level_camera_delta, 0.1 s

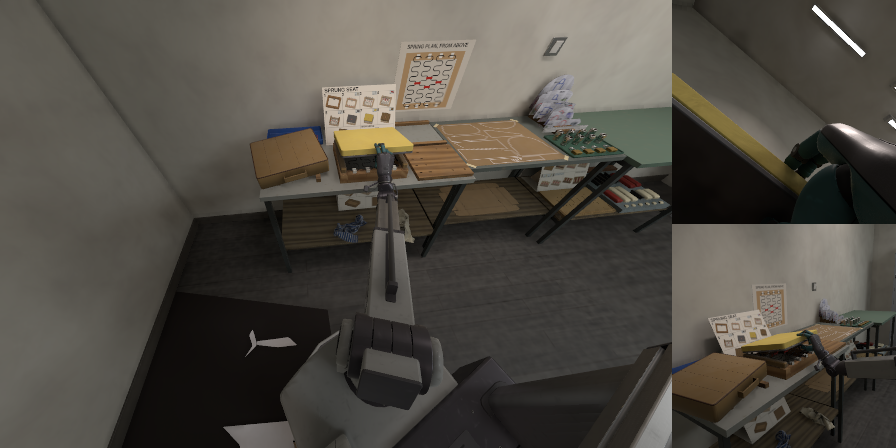R 187 563 927, -13 -8 99, 2 -100 -8, 33, tips 14 21 121, 23 69 122, 5 68 122, -8 28 64, -17 31 56. Base. Camera 1514, 0 76 65, 100 0 0

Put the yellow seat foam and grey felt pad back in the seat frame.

R500501500501500500485t505541481i499485496m500479490r500500499l501500501 B500500500
